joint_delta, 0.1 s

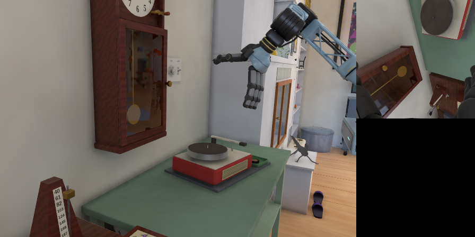R joints 30 48 100 123 89 -84 121, 601 292 1157, 66 -7 -74, -68 35 -64, 152, tips 0 -119 156, 30 119 160, 0 118 160, -30 118 160. Torso joints 472. Camera 333 1314 1220, 42 -89 -19, -90 -43 2

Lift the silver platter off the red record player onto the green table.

R499529477468538497636500t500499500i500500501m500500501r500500501 T499
